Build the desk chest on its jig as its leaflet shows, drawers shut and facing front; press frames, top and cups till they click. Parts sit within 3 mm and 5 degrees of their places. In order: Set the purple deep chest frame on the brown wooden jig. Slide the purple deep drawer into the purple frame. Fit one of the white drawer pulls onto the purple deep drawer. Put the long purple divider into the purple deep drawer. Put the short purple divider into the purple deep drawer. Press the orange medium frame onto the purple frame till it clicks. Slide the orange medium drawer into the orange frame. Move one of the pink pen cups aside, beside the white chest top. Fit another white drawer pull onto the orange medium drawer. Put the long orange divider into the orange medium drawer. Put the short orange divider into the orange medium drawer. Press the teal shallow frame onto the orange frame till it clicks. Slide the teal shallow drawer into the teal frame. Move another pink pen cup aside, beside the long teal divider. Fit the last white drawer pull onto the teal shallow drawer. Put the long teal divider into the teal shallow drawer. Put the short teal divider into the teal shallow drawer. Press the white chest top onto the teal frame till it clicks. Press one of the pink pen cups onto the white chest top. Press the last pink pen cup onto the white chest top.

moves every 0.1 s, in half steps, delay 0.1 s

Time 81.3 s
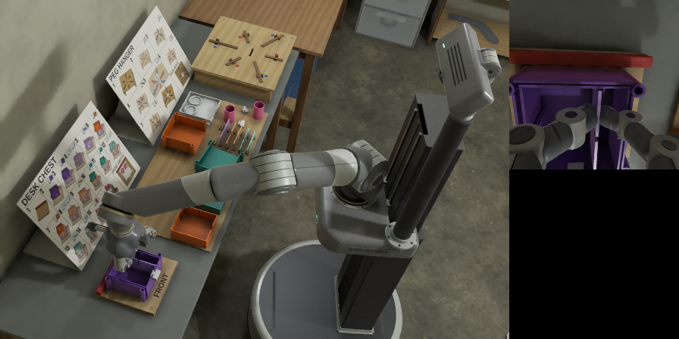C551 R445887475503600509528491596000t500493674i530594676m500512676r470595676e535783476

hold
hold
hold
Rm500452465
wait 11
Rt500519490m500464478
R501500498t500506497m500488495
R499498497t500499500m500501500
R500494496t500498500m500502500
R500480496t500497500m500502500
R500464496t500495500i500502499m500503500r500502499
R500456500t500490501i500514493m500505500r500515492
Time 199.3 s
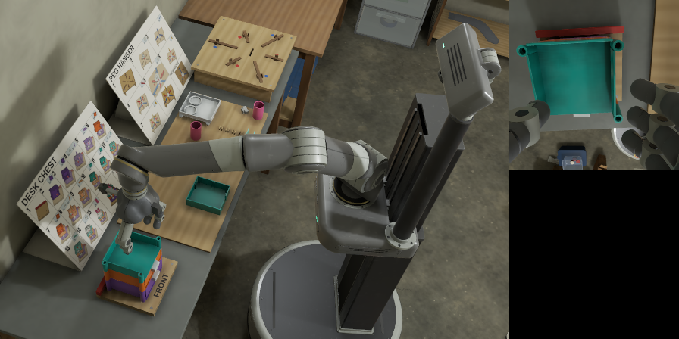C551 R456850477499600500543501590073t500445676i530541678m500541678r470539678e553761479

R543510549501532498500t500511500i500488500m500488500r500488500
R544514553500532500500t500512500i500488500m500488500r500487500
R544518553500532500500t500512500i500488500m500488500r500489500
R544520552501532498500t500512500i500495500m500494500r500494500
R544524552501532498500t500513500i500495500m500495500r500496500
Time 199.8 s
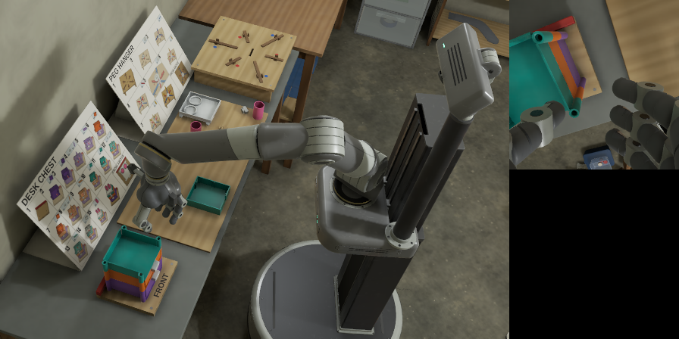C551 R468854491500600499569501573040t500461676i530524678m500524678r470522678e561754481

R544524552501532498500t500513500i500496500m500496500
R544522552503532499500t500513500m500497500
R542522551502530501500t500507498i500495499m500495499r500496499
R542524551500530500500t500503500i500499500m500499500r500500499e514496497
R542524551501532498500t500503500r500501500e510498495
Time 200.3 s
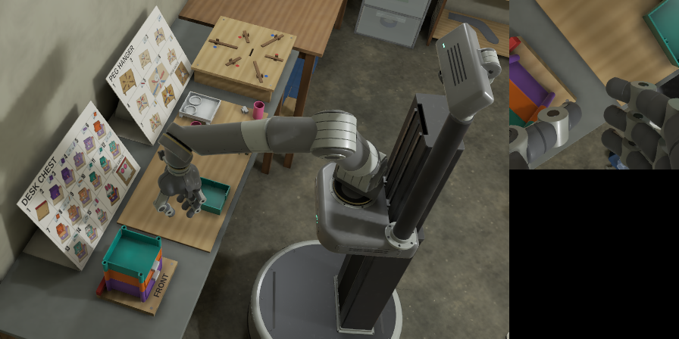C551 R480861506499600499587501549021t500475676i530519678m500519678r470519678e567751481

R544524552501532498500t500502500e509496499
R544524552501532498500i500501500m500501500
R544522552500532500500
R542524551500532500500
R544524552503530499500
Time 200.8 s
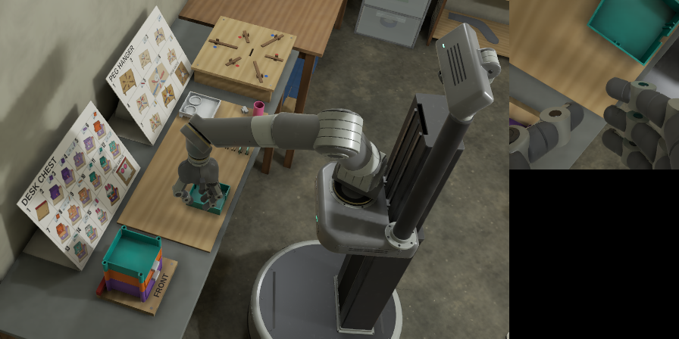C551 R492868520499600499598501519020t500477676i530520678m500520678r470521678e569750482

R544524552503530499500
R542524551500532500500
R542526551500532500500
R541528548501530498500
R538528545501528498500
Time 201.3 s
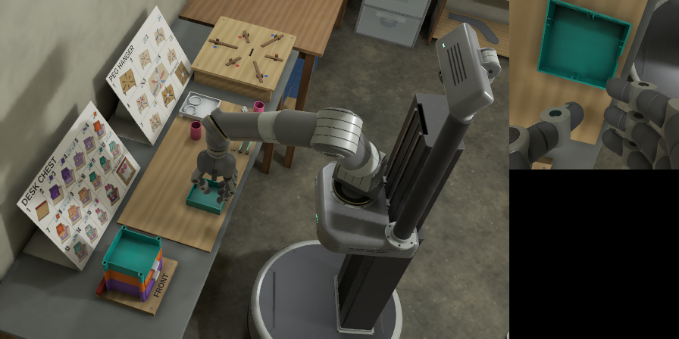C551 R504875534500600499599500489020t500477676i530520678m500520678r470521678e567750482

R532528538500524500500
R526526532502518501500
R519526522503514499500
R510524513
R504524506500502500500
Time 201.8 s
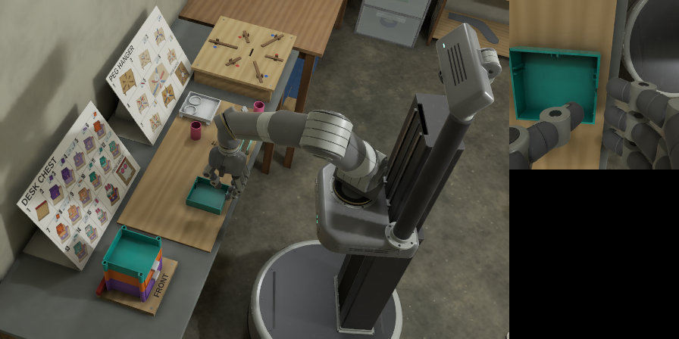C551 R511883542500600500596500473020t500477676i530520678m500520678r470521678e562753482

R503526503
R500526500
R498520499
R500512500
hold
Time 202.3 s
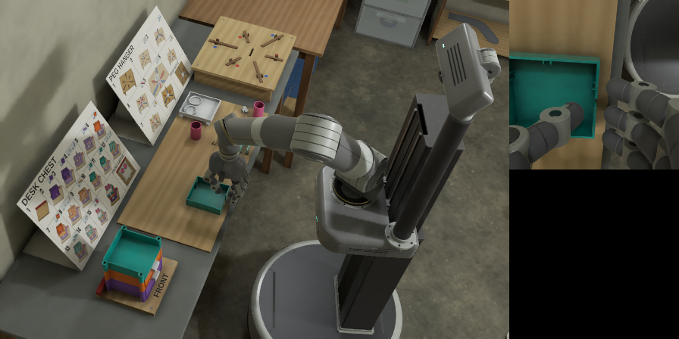C551 R511889542500600500596500473020t500477676i530520678m500520678r470521678e557756483

hold
R501510498500502500500
R501524498
R501532498500502500500
R501534498
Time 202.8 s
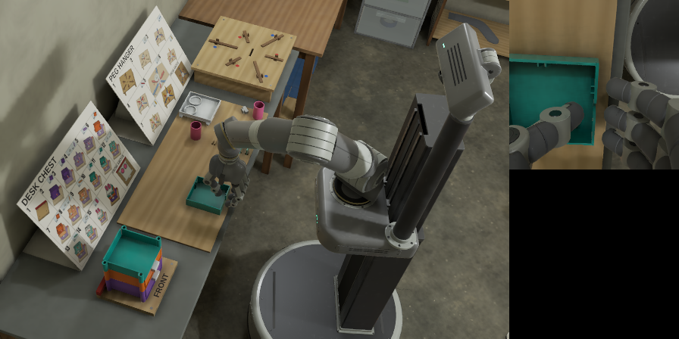C551 R511893542500600500596500472020t500477676i530520678m500520678r470521678e554758482

R500528500
R500520500
hold
hold
hold
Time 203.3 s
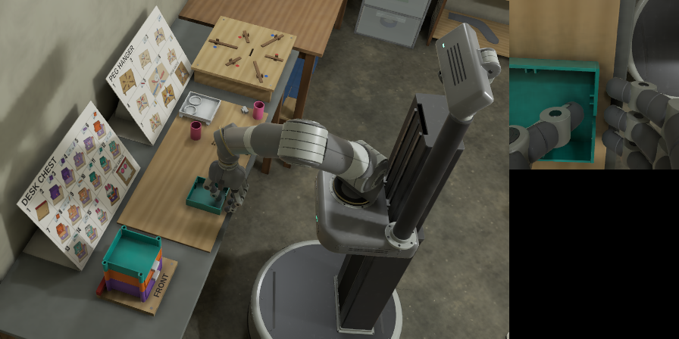C551 R511898542500600500596500471020t500477676i530520678m500520678r470521678e551761482

R500500500
Rt500504500i500496500m500496500r500496500
Ri500495500m500495500r500495500
Rt500504500i500495500r500495500
Rt500504500i500495500m500495500r500495500
Rt500504500i500495500m500495500r500495500
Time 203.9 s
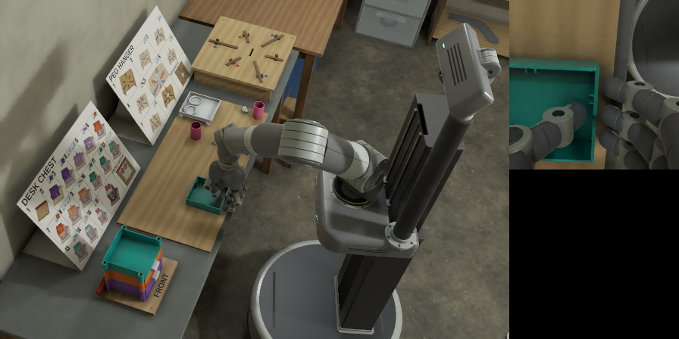C551 R511898542500600500596500471012t500481676i530516678m500516678r470516678e551761482

Rt500504500i500495500m500495500r500495500
Rt500504500i500495500m500495500r500494500
Rt500504500i500495500m500495500r500494500
Rt500504500i500496500m500496500
Rt500505498i500497499m500497499r500497499
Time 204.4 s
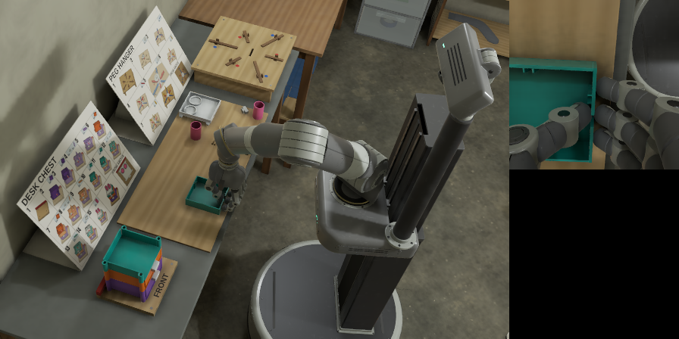C551 R511898542500600500596500471000t500486676i530509678m500509678r470509679e551761482

Rt500518491i500491495m500491495r500490495
Rt500530482i500484491m500485492r500483491
Rt500533480i500482491m500483491r500482490
R500498500r500482491
R500486500
R498472499
R495454492
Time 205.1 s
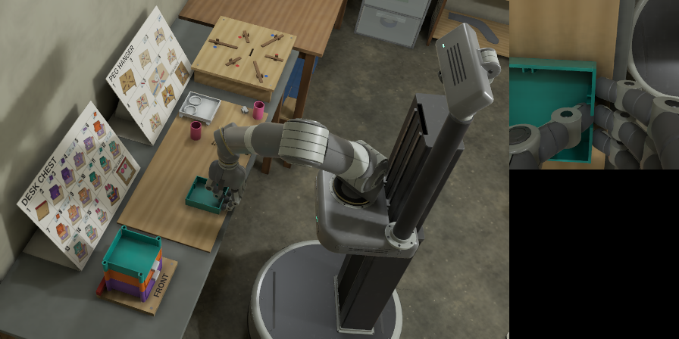C551 R511896542500600500596500471000t500488674i530507677m500507677r470507678e553759482

R488438480
R477430461
R464432443
R457438429502500501500
R454444424501500503500e545496473
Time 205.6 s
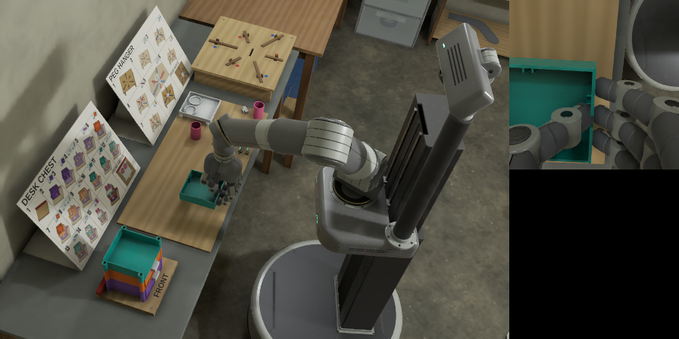C551 R505878532499600500596501471000t500488674i530507677m500507677r470507678e568754475

R453450422
R451454421
R450456420499500502500
R450456420
R450456420499500502500
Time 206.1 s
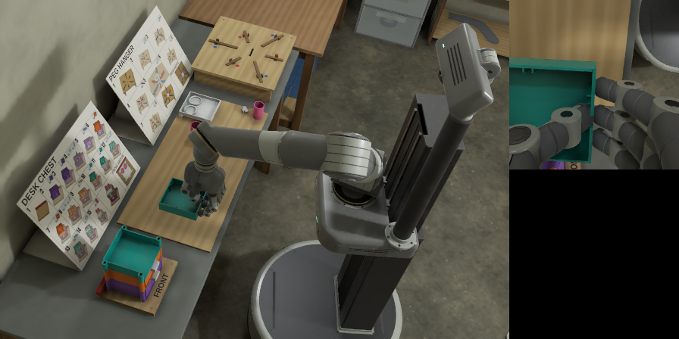C551 R491865509498600501596503471000t500488674i530507677m500507677r470507678e574756468

R450458420
R450458418499500502500
R451458421
R451458421499498504500
R450460420
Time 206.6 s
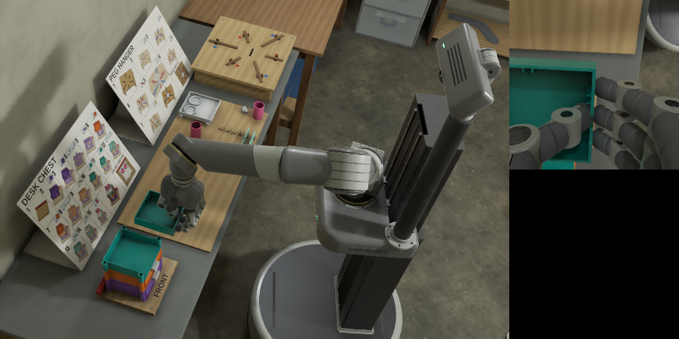C551 R477853487497600501596504471000t500488674i530507677m500507677r470507678e573762463

R450464418501500503500
R453470424
R461486435
R473504455497500503500
R483526476e491526484
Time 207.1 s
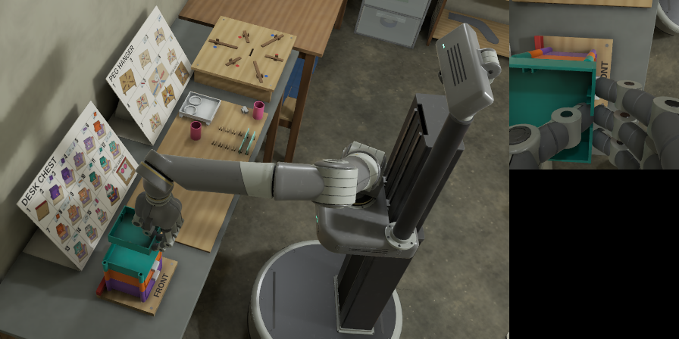C551 R465846466495600502596505471000t500488674i530507677m500507677r470507678e566769459

R495540492499500502500e497534475
R498542499e498528478
R499534502e499516487
R501520503
hold
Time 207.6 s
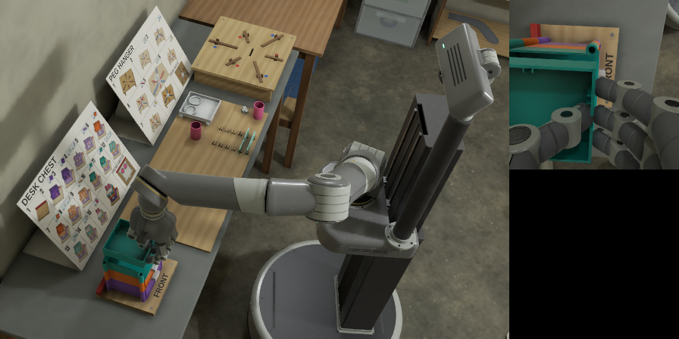C551 R464855464495600502596506471000t500488674i530507677m500507677r470507678e565776455

hold
Rr500481490
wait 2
R500506500499500497500
R501514498498498495500
R500518500
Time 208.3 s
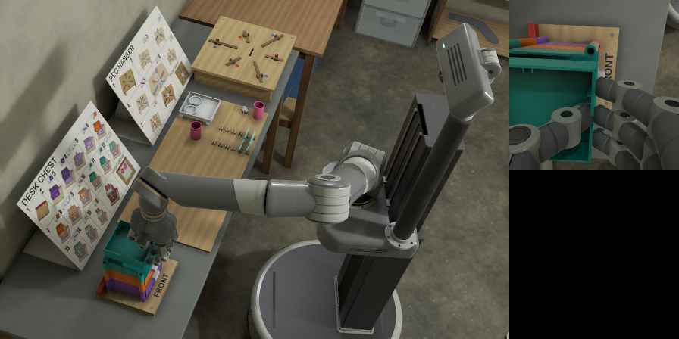C551 R464857464496600501596504471000t500488674i530507677m500507677r470507678e564776455

R500518500
R500522500
R500528500
R500532500
R499530502500500500500
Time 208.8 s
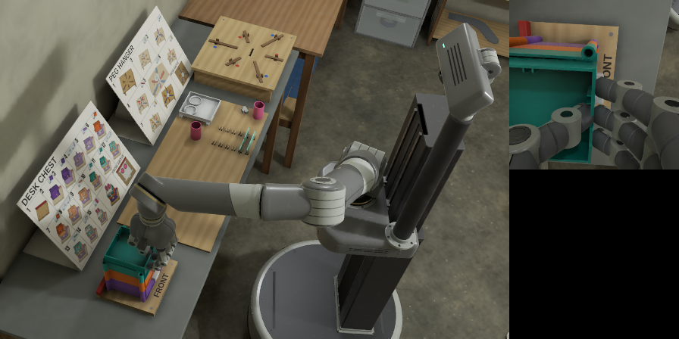C551 R464864464497600501596503472000t500488674i530507677m500507677r470507678e563779454

R497520501
R495510502
hold
hold
Rt500524487i500487494m500488495r500485493
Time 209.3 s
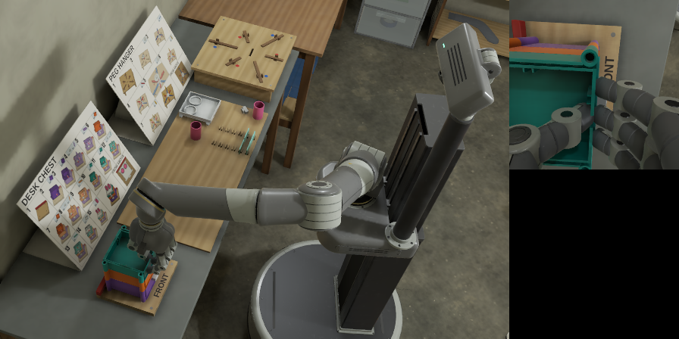C551 R463867464497600501596503472000t500488675i530508677m500507677r470507678e562780453

Rt500508496i500495498m500496498r500495498
R500496500t500499500i500501500m500501500r500501500
R500492500t500498500i500502500m500502500r500502500
R500476500t500497500i500503500m500503500r500503500
R499460502t500496500i500504500m500504500r500504500
R501450503t500487501i500515500m500515500r500515500
R503446508t500479501i500522500m500522500r500522500
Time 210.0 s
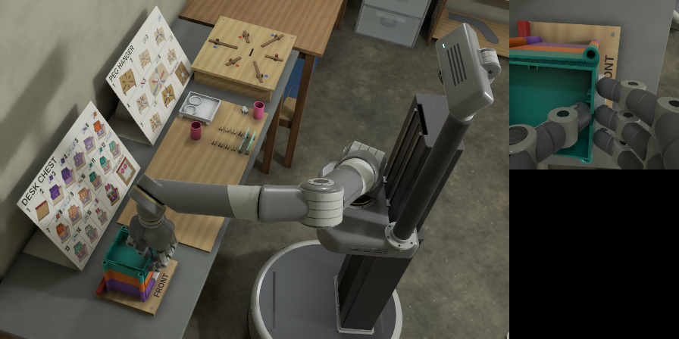C551 R463861464497600501596503472006t500484675i530512678m500512678r470512678e563777455

R510450523i500520500m500520500r500520499
R519456546499498497500t500488500r500513500
R530470576t500494500
R539484599500498500500r500502500
R546498608500496500500
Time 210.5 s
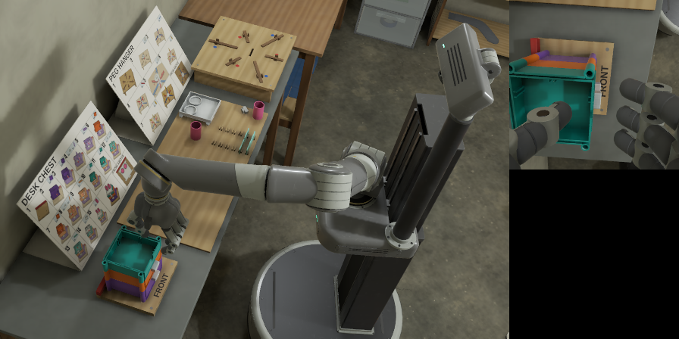C551 R468850478497600500596503473047t500464676i530534678m500534678r470535678e568766461

R547506611501496498500
R546514613501496498500
R546516613503496499500
R546516613503496499500
R546514613501496498500
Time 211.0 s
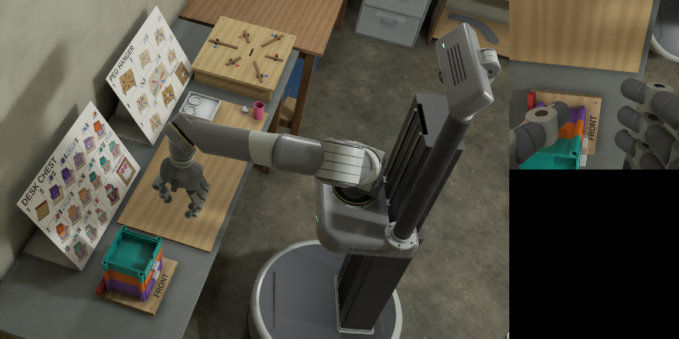C551 R481852509497600500597503477048t500463676i530535678m500535678r470535678e570756471

R546516613
R546516613503498499500
R546514613503496499500
R546514613
R546516613501496498500
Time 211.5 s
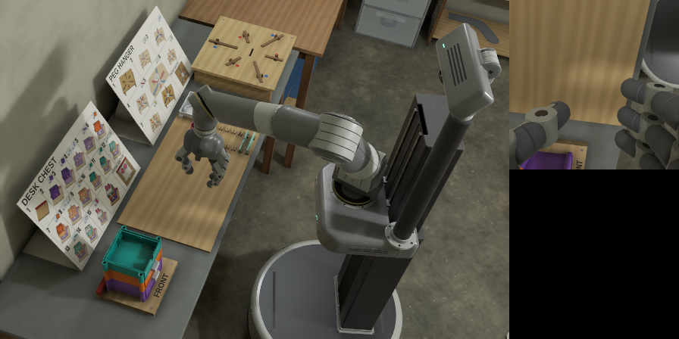C551 R494857540498600500598502481048t500463676i530535678m500535678r470535678e566750484

R547516611e479482560
R545514610502496501500
R544514612502496501500
R546516613
R546516613503498499500
